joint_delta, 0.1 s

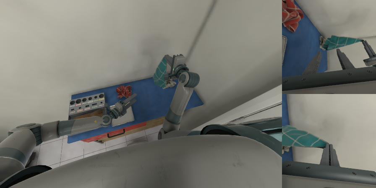R joints 9 -9 18 138 14 -73 70, 622 -294 1182, 97 1 -25, 25 0 97, 2. L joints 39 36 -98 108 -66 -30 20, 497 -45 950, 57 -80 -18, 10 -15 98, 59. Torso joints 900. Base. Head -12 58. Camera 122 -14 1610, 51 -11 -85, -21 -98 0

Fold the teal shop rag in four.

R500500500500500501500501
